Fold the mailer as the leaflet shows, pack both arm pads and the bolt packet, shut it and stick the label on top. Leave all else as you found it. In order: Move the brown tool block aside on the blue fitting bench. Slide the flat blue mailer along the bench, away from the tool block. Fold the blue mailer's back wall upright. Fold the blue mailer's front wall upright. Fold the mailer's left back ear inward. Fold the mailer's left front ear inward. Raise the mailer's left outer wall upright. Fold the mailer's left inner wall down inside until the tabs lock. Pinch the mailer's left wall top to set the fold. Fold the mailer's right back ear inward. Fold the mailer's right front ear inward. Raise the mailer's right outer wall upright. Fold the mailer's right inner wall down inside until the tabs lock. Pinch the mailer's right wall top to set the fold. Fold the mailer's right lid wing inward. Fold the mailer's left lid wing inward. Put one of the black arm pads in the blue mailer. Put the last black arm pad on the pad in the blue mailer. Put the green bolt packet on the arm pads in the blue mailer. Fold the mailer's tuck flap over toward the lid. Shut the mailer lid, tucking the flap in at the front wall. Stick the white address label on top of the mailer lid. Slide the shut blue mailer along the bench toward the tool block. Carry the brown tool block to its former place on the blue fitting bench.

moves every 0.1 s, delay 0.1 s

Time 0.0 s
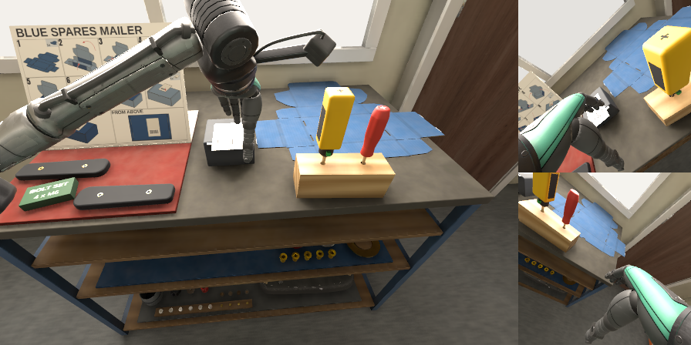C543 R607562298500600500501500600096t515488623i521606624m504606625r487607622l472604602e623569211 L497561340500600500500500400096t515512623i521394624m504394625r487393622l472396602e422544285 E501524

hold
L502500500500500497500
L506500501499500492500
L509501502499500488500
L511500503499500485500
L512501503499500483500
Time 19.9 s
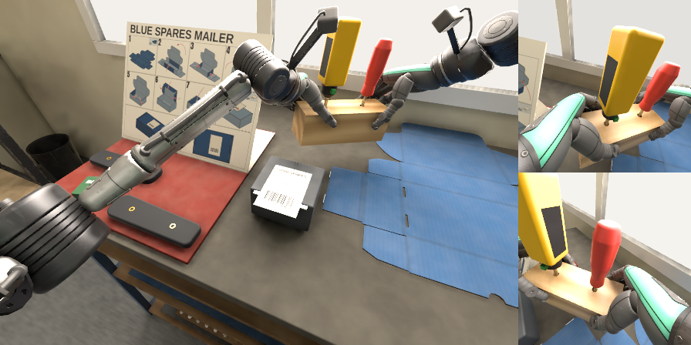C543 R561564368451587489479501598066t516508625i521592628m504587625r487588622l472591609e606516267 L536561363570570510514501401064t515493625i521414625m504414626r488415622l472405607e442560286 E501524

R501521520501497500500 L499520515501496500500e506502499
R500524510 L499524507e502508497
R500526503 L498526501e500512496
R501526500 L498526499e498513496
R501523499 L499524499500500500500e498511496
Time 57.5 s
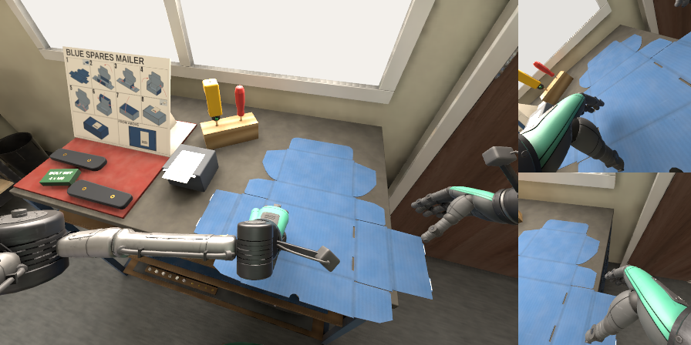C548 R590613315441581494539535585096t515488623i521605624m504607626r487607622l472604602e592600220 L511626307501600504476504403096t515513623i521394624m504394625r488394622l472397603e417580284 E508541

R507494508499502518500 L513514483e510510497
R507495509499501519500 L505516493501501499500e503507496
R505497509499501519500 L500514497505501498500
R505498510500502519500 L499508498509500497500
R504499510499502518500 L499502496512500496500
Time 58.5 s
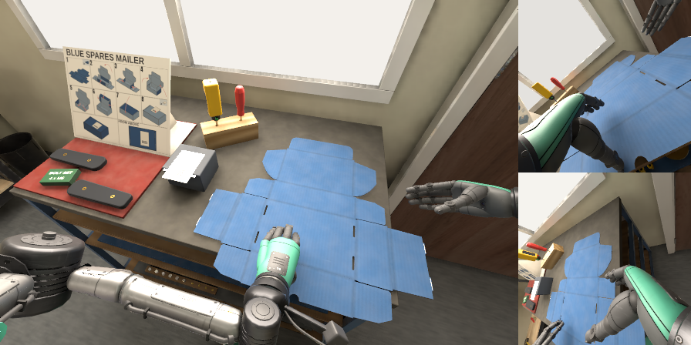C548 R594609325403525496511556582096t515488623i521605624m504607626r487607622l472604602e590599237 L516631300511593534474536410096t515513623i521394624m504394625r488394622l472397603e421587279 E508541

R501503512499501519500 L498501495516500496500t501499500
R500503512499501519500 L498502495516499496500t501498501
R500503512499502518500 L498502495516499495500
R500504511499502517500 L498502496515500496500
R500503509499502514500 L499502497513500497500t501497501
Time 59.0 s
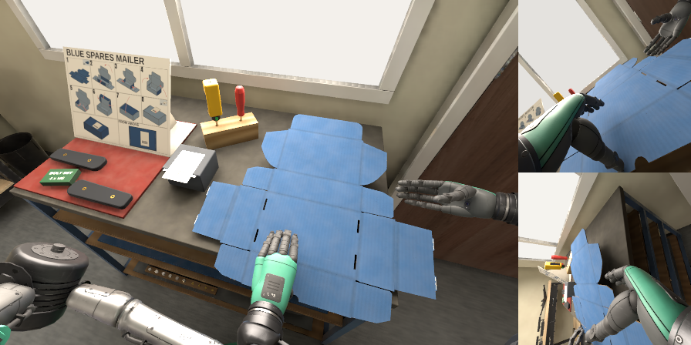C548 R594609331400491498494558581096t515488623i521605624m504607626r487607622l472604602e589596246 L515630297517579558479561424096t514513623i521394624m504394625r488394622l472397603e421590275 E508541

R500502507500501510500 L499502499509500497500e505502500
R500501504500501505500 L500501500505500498500t501497501
hold
L500501502t502497501
hold
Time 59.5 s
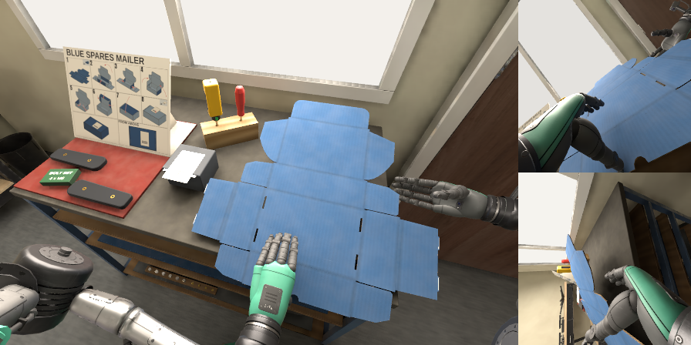C548 R594609334402479500488557581096t515488623i521605624m504607626r487607622l472604602e589594251 L515630296520572566480569430096t514513623i521394624m504394625r488394622l472397603e422591275 E508541

hold
hold
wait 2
Lt503497501
R500500500
Lt503496501
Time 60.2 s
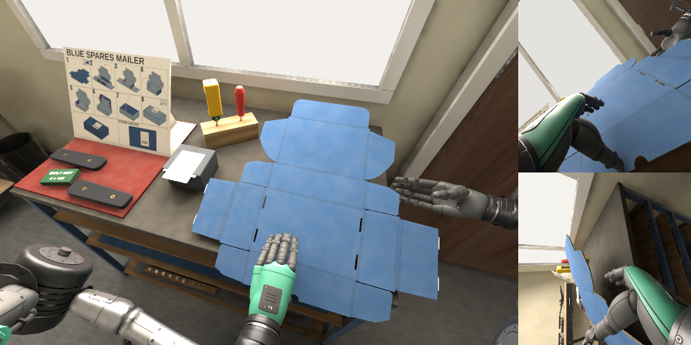C548 R594609334402479500488557581096t515488623i521605624m504607626r487607622l472604602e589594250 L515630296520572566480569430096t515513623i521394624m504394625r488394622l472397603e422591275 E508541

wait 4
Lt502496501
hold
Lt502496500
hold
hold
Lt502498501
Lt500499501
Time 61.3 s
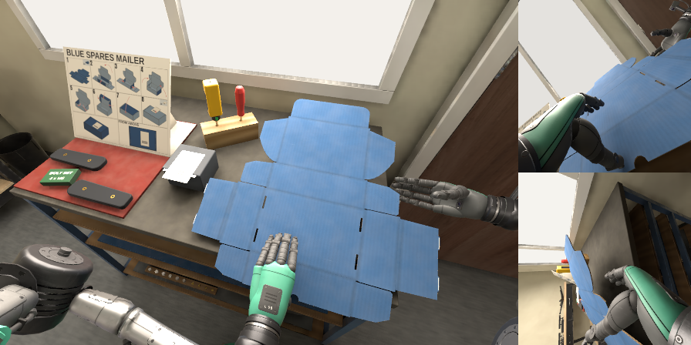C548 R594609334402479500488557581096t515488623i521605624m504607626r487607622l472604602e589594250 L515630296520572566480569430096t517509623i521394624m504394625r488394622l472397603e422591275 E508541

hold
hold
hold
Lt500498500
hold
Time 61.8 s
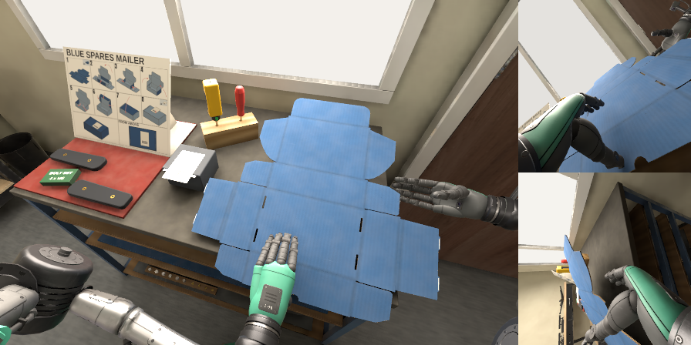C548 R594609334402479500488557581096t515488623i521605624m504607626r487607622l472604602e589594250 L515630296520572566480569430096t516510623i521394624m504394625r488394622l472397603e422591275 E508541

Lt499498500
hold
hold
hold
hold
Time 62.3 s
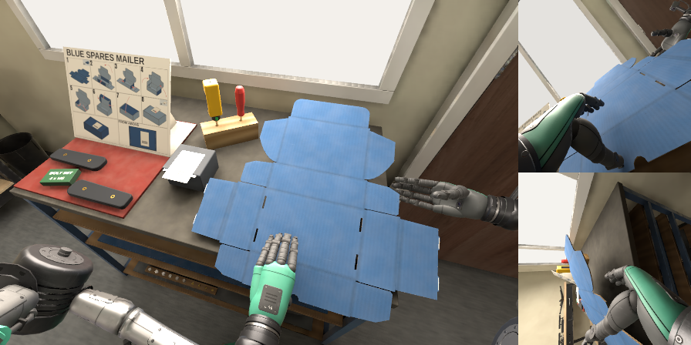C548 R594609334402479500488557581096t515488623i521605624m504607626r487607622l472604602e589594250 L515630296520572566480569430096t516509623i521394624m504394625r488394622l472397603e422591275 E508541

hold
R488499503
R475497506 Lt499498500
R466498509
R466499509
R469500509e485508496
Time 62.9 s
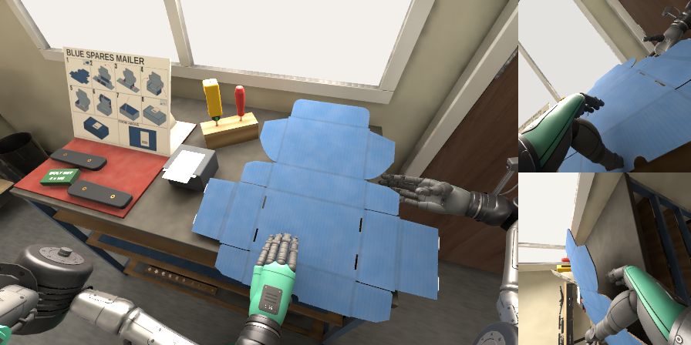C548 R584609336402479500488557581096t515488623i521605624m504607626r487607622l472604602e583597249 L515630296520572566480569430096t516509623i521394624m504394625r488394622l472397603e422591275 E508541

R473500508e492506494 L501501504500499501500
R483498505e498503494 L507501505495500503500t498498500
R493497501501500501500e502502494 L513500505490502505500
R499497499e505501495 L517500505486503506500
R500497499e505501495 L519500505485502506500t503499501
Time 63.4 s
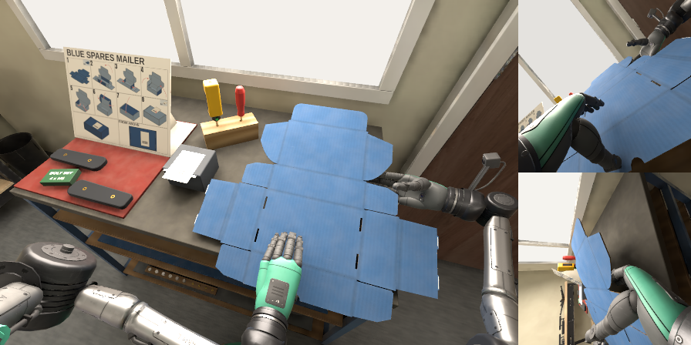C548 R575608339402479500487557581096t515488623i521606624m504607626r487607622l472604602e580600247 L518630297518580558476561424096t512509622i521394624m504394625r488394622l472397603e424591276 E508541

R500496499501500500500 L519500505485502506500
R500497498 L518499504486503506500t503500501
Ri501500500 L517498503486503506500t501502501
L516499503486502506500t500503500
R499503501502501500500 L511501503487502505500t500503500
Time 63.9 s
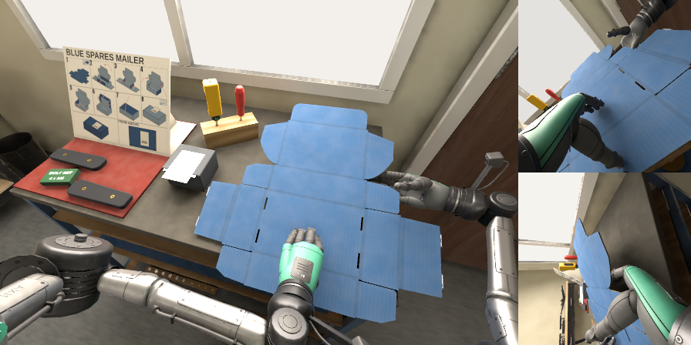C548 R574607338402479499487556582096t515488623i521606624m504607626r487607622l472604602e581600245 L527631298510593534467535413096t515510623i521394624m504394625r488394622l472397603e430591279 E508541

R498508501504502501500 L505504503488501504500
R497510501505502501500 L501506503488500503500e502496505
R497510500505502500500 L500507502488500503500
R497508499506499498500i500497501 L500507502488500503500
R497507496507496495500i501496501 L500508502487500504500
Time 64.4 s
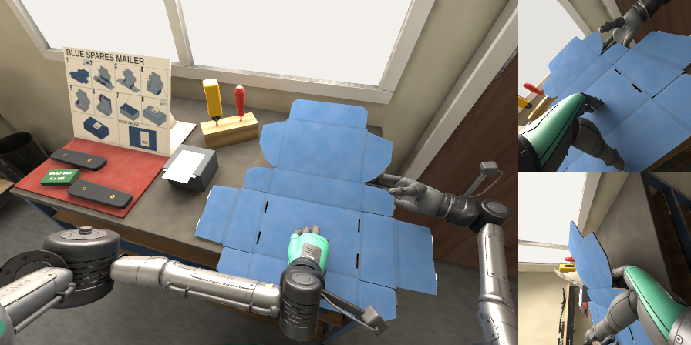C548 R574611339402479501490550586096t515488623i521609623m504607626r487607622l472604602e579601245 L529633299504599514465515408096t515512623i521394624m503391624r488394622l472397603e433590282 E508541

R497506495507494494500i501494502 L500508502487501504500m501503501
R496505495507494493500 L500508502487501504500m502505502
R496500493508492493500i501493503
R496494490508490493500i501493502 L499506499m503506502
R497489488509488492500i501492502 L499506498497500501500
